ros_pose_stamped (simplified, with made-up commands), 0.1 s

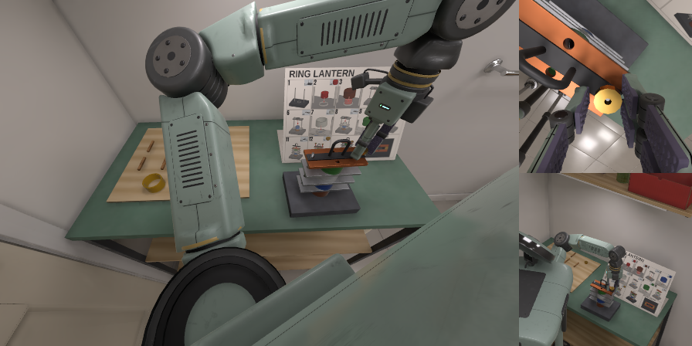R 375 -381 201, 1 1 -100, 24 -97 0, 31. Base. Head -27 52. Camera 223 -34 481, 55 -28 -79, -45 -89 0
pose: {position: {x: 0.3753, y: -0.3805, z: 0.2012}, orientation: {x: -0.993, y: -0.121, z: -0.006, w: 0.003}}
gripper: {position: 0.0311}
base: {forward: 0.0000, left: 0.0000, turn_left: 0.000}
head: {pan: -0.472, tilt: 0.906}

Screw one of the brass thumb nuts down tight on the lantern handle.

pose: {position: {x: 0.3750, y: -0.3802, z: 0.2016}, orientation: {x: -0.993, y: -0.121, z: -0.006, w: 0.003}}
base: {forward: -0.0001, left: -0.0001, turn_left: 0.000}
